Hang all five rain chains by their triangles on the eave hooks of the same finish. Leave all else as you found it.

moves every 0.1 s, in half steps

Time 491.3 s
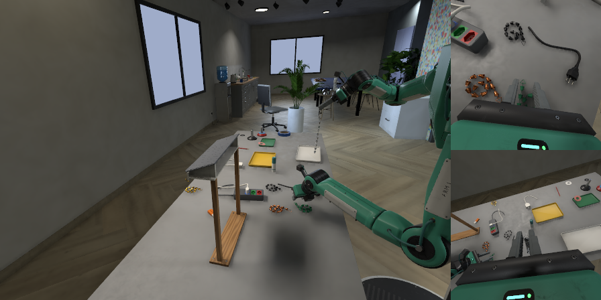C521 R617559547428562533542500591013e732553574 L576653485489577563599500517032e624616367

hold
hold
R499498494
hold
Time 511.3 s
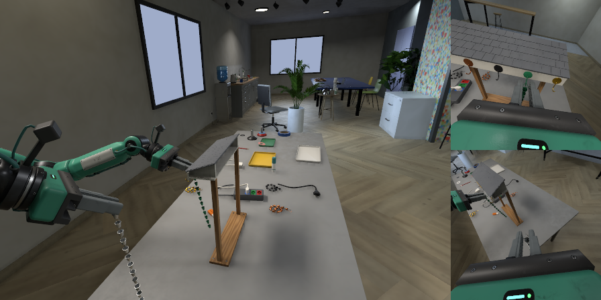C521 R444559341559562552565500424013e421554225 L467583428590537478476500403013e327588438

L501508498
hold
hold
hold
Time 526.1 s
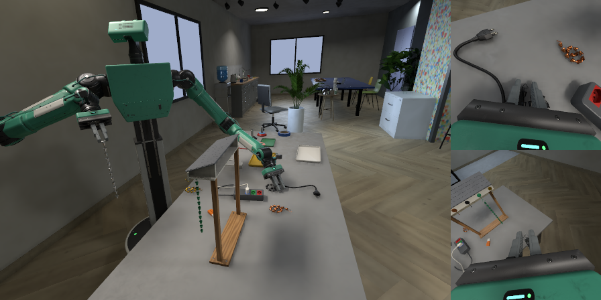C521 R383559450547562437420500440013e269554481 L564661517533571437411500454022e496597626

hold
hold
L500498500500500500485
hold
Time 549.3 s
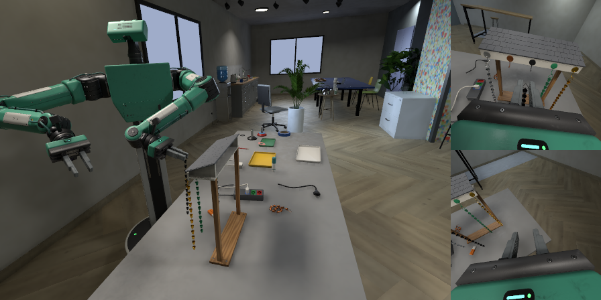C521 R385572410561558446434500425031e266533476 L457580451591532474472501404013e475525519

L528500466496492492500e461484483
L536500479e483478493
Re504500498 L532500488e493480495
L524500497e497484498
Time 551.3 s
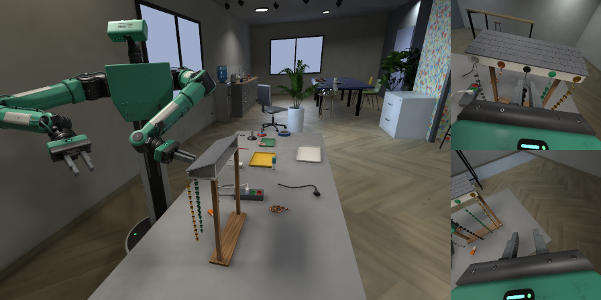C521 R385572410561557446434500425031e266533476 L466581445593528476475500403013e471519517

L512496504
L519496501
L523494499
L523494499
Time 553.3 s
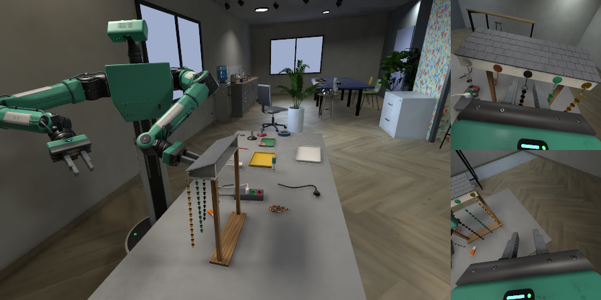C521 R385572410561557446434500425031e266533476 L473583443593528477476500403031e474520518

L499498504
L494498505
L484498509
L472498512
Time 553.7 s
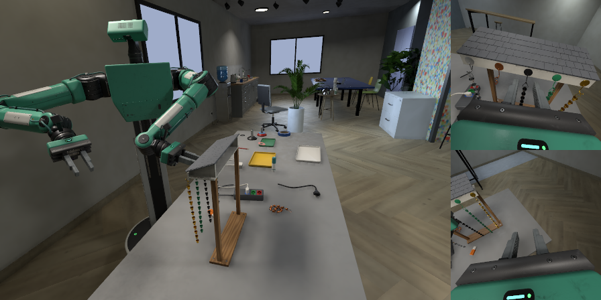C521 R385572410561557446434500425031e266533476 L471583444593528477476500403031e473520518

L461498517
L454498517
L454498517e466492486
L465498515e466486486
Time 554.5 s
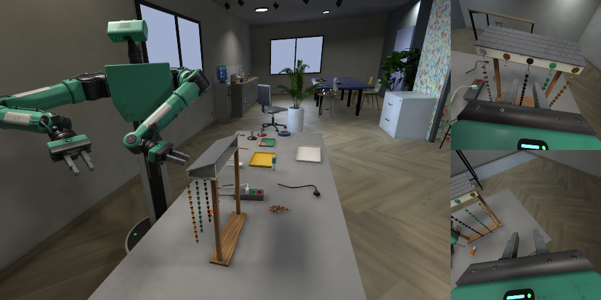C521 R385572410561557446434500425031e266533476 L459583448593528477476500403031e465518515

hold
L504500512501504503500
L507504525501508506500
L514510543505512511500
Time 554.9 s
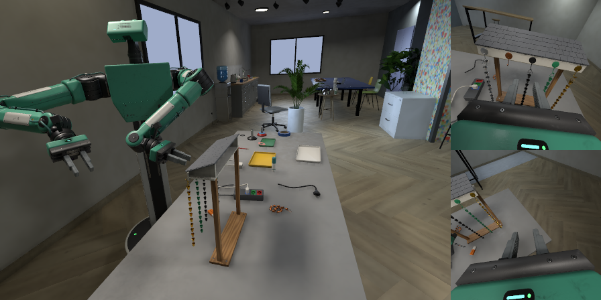C521 R385572410561557446434500425031e266533476 L460584451591531474472501404031e469517516

L518516561508518517500
L524520577510524521500
L525522587511526522500
L524524592512526525500
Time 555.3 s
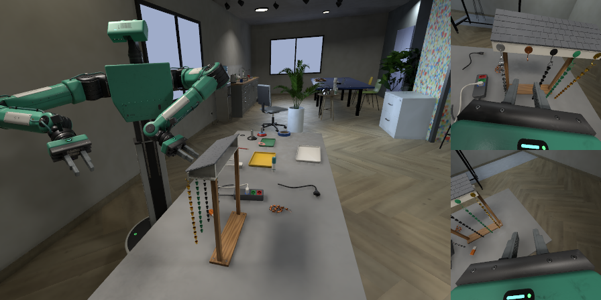C521 R386572410561557446434500425031e266533476 L464589467579547461455502411031e486512525

L524526592512526525500e589478564
L527528591513528523500e583482569
L528528590513528523500e588482580
L532530588516528523500e584486587
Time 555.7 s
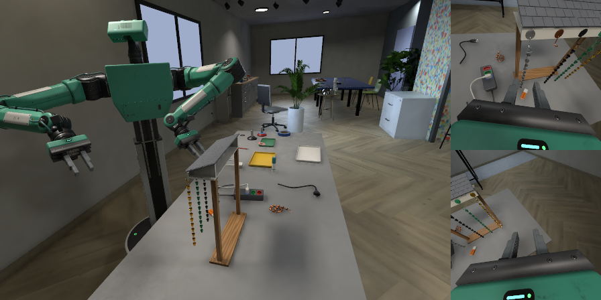C521 R385572410561557446434500425031e266533476 L469594484563562452439501421031e506508540

L541530582517526521500e580492596
L552536570515520517500e588530616
L565538554511516512500e584556628
L579542533507510507500e567562621
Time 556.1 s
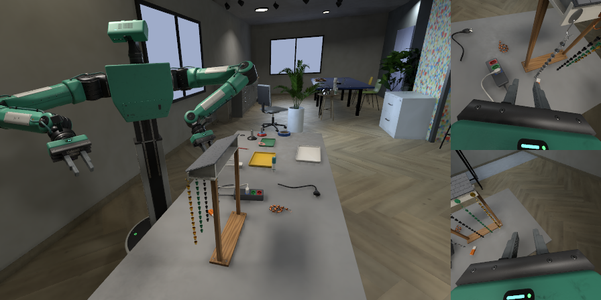C521 R385572410561558446434500425031e266533476 L482603500545575451426500433031e524513564

L590542511e545548597
L597546494500498500500e526528561
L595542478498496499500e514528543
L596542469497496498500e511534537
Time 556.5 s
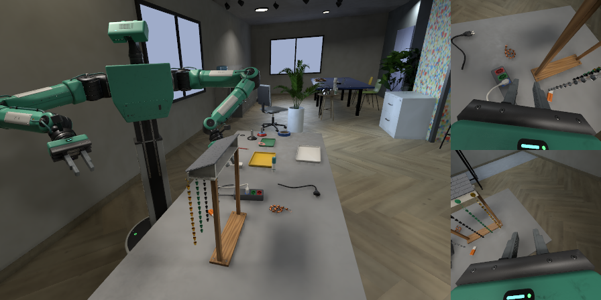C521 R386572410561558446434500425031e266534476 L503613497545575452427500432031e531521580

L598542468497494498500
L599542466497494498500
L597542465497496498500
L595540464497496498500e494518484
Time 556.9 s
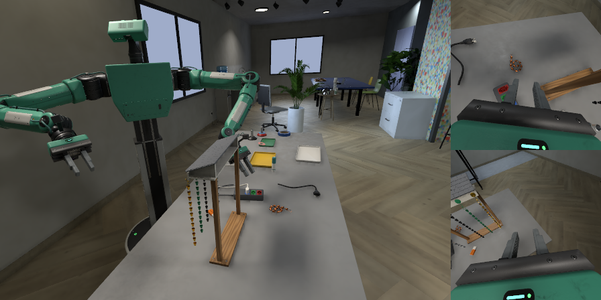C521 R386572410561558446434500425031e266533476 L524623489548573452429500429031e531526583

L595540464497494498500e491518474
L595542464497494498500e489524473
L591542466497494498500e485528465
L590542465
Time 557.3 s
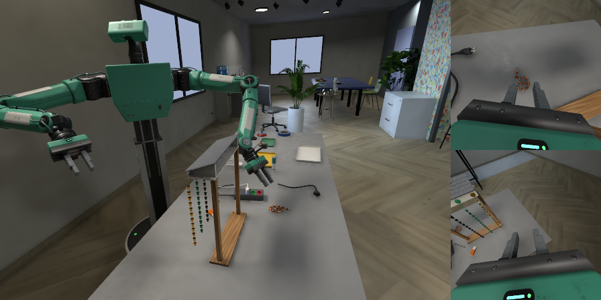C521 R386572410561558446434500425031e266533476 L543631482551572453432500427031e529531578

L584544466498496499500
L572554469498496499500
L557562474497496498500e466552450
L535562481
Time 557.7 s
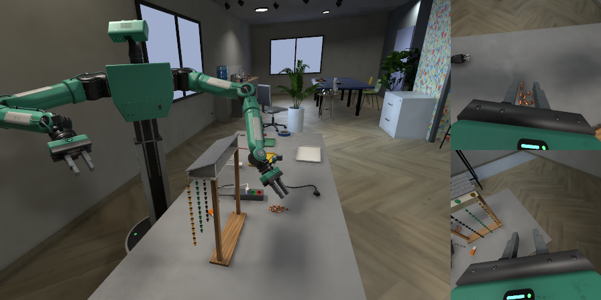C521 R386572410561558446434500425031e266533476 L560643476553571453434500425031e524540570

L519556486
L507542493
L501526496
L498512499
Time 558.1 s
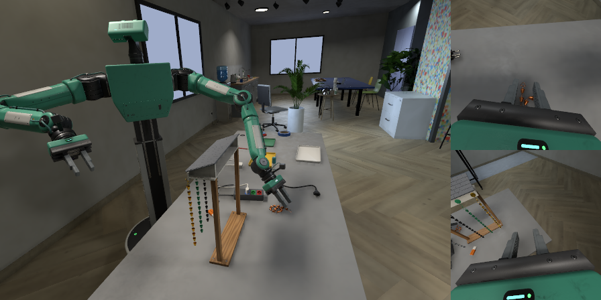C521 R386572410561558446434500425031e266533476 L563653473553571453434500425031e519549565

hold
hold
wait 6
L497498501
hold
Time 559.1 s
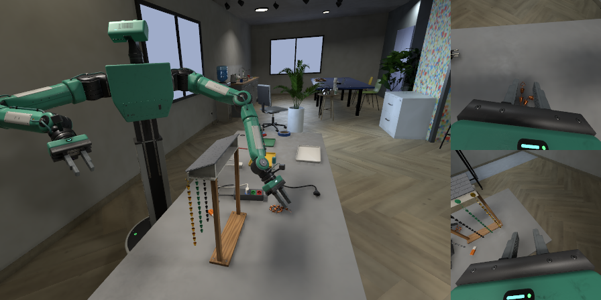C521 R386572410561558446434500425031e266533476 L562654473553570453434500425031e519549565

hold
hold
L504506501500498500496
L511514498500498500491
L512522496
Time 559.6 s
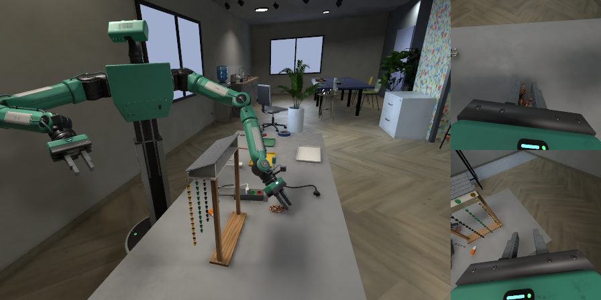C521 R386572410561558446434500425031e266533476 L564656472553571453435500424022e518551563

L511524498
L506522502
L502512501500498500500
hold
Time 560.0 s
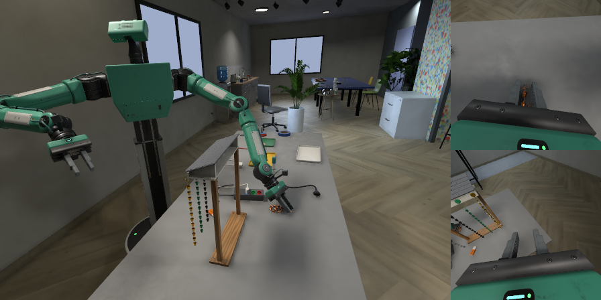C521 R386572410561558446434500425031e266533476 L566660472554571454435500424022e514556561

hold
L498498503500500500485
hold
hold
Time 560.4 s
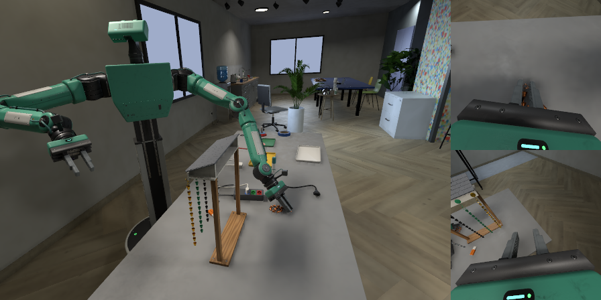C521 R386572410561558446434500425031e266533476 L566660472554571454435500424013e514556561

L499498502
hold
hold
L498492503
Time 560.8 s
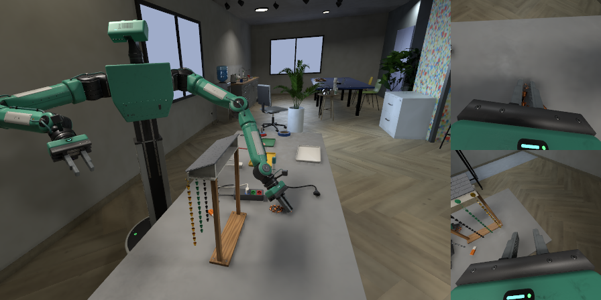C521 R386572410561558446434500425031e266533476 L565660472554571454435500424013e514556561

L497482505e505484496
L492462509
L488442514
L483420517
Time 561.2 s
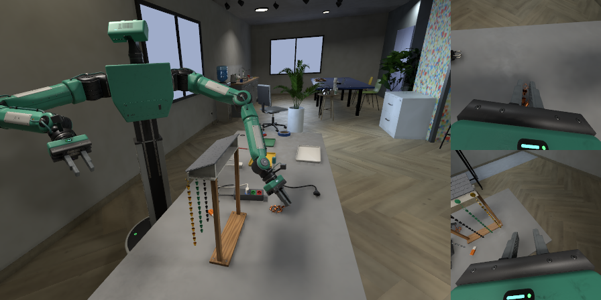C521 R386572410561558446434500425031e266533476 L564651473554571454435500424013e519549564

L479404520500502500500e541428536
L480394518e536418537
L485390514
L490390510502502501500e526444547
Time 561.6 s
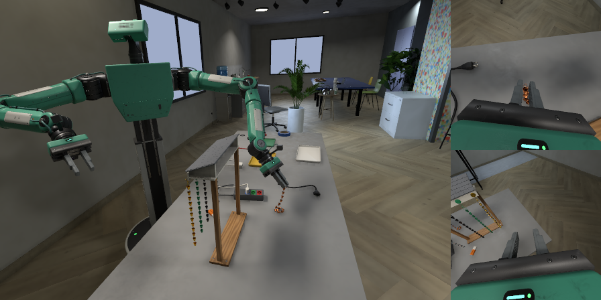C521 R386572410561557446434500425031e266533476 L560629477554571454435500424013e528532574

L494386505502504501500
L495386504502504501500
L495386504502504501500e513442531
L492388504502504501500e508442527
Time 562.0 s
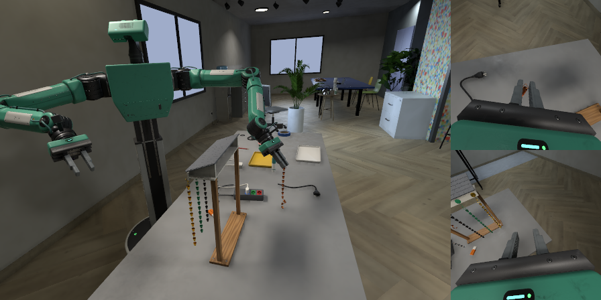C521 R386572410561558446434500425031e266533476 L559608477552572453433500426013e532520584

L484390506502504501500e505444528
L469398513502504501500e504450529
L455408520503504502500
L437424525
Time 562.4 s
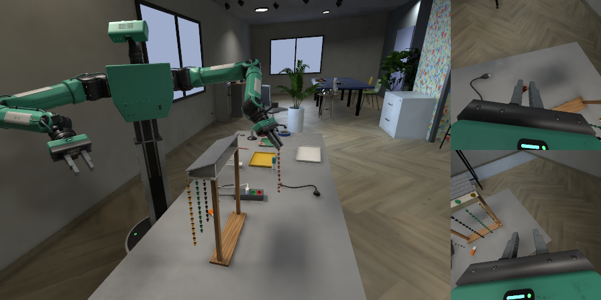C521 R386572410561557446434500425031e266533476 L551584480549573453430500428013e533509592

L421446530502504501500
L409464534502504501500
L402480537501504503500e498486506
L396490538
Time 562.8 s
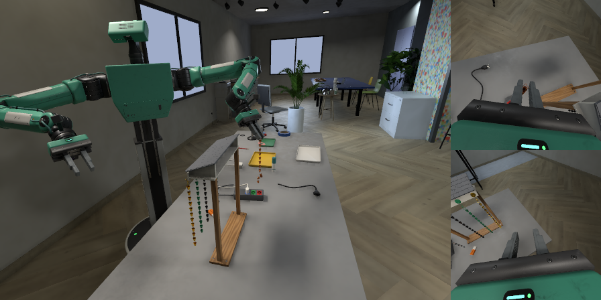C521 R386572410561558446434500425031e266534476 L531577488547574451428500430013e534506598

L395496539502502501500
L394502541503504502500
L393502538503504502500
L393502538502504501500e493494464
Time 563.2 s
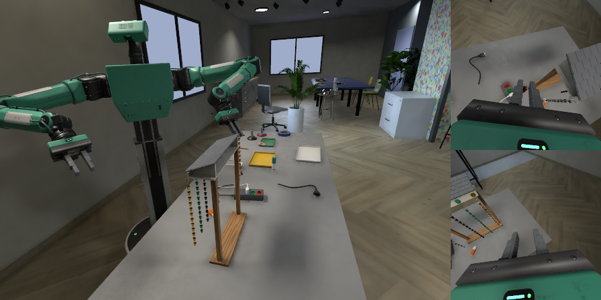C521 R386572410561558446434500425031e266534476 L508577496545575452427500432013e534506596

L393502536502504501500e490490452
L391504527e489494439
L395506518502502501500e480498420
L404504502498498499500e473498406
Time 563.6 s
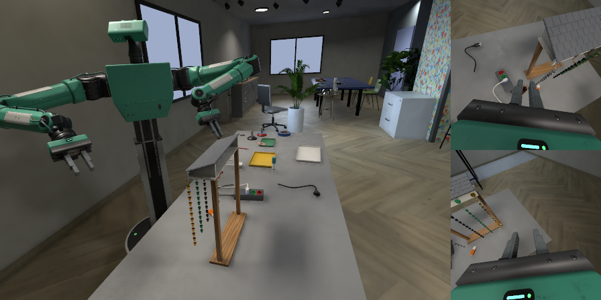C521 R386572410561558446434500425031e266533476 L488578501544575451425500433013e531504584

L411504488495492497500e461504388
L429504473492486490500e449510380
L445504460489480485500e435502375
L459504450484476481500e427502380
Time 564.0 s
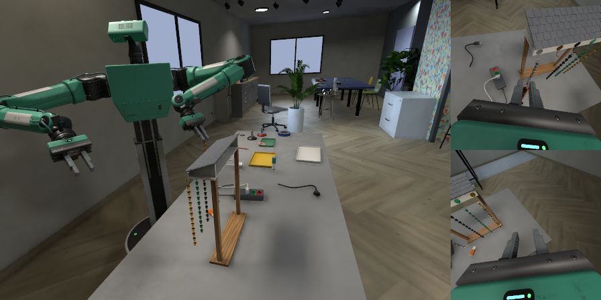C521 R386572410561558446434500425031e266534476 L473579495554569452432501426013e520505559

L467502446483474479500
L473502445484472477500
L478502444486472478500e411512410
L479502442487472477500e396488411
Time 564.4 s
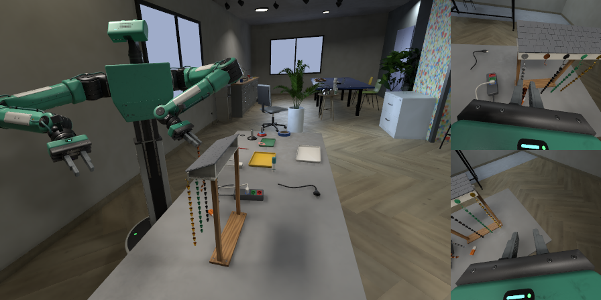C521 R386572410561558446434500425031e266533476 L466580480576551459452502412013e502508537

L479500442488474475500e396492421
L481498443490474476500e404506434
L489502446490476479500e409508445
L503500453491480482500e433508463
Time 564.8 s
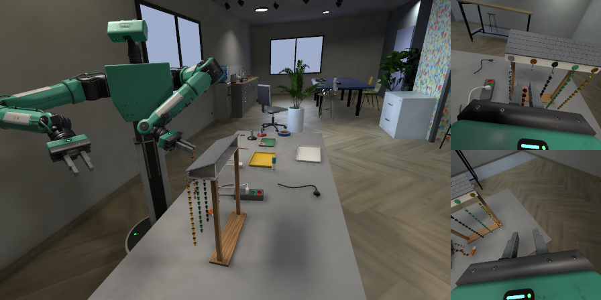C521 R385572410561557446434500425031e266533476 L462580469589535470468502405013e481507522

L517500461492484487500e459514479
L532500471496492492500
L539500483498498496500
L535498492
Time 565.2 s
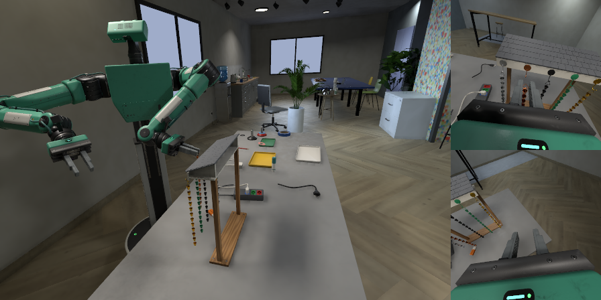C521 R386572410561558446434500425031e266533476 L469580461593528476475500403013e476509520

L522498496
L510498500500500500500
hold
hold
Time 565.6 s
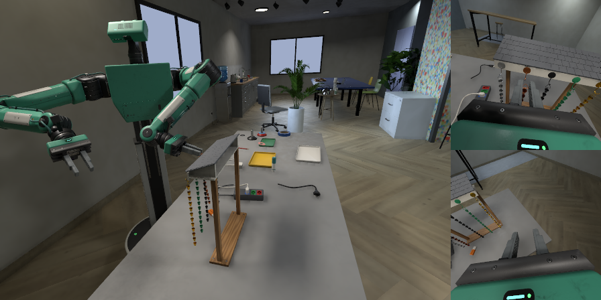C521 R385572410561557446434500425031e266533476 L471580461593528476475500403013e478509520

hold
hold
hold
hold
